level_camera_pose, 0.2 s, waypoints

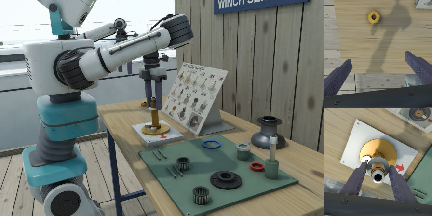R -49 307 1084, 0 100 0, 64 0 -77, 53. L -226 210 1510, 0 100 0, 51 0 -86, 128. Base. Camera 429, -1 28 96, 100 5 0
R488577521500600500564500423053 L444553628500600500551500414128 B500500500

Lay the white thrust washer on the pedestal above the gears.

R488587521500600500564500423044
